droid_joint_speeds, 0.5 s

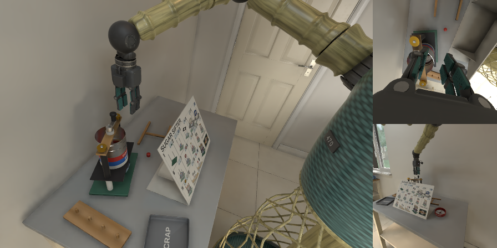R joints 112 30 57 95 -71 -67 -31, 791 -101 335, 0 1 -100, -100 5 0, 39. Torso joints 795. Base. Camera 488 408 720, 12 -78 -61, -96 -26 14

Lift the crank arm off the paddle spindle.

[-0.11, -0.22, 0.13, -0.28, 0.03, -0.09, -0.62, 0.66, 0.001, 0.000, 0.000, -0.002]
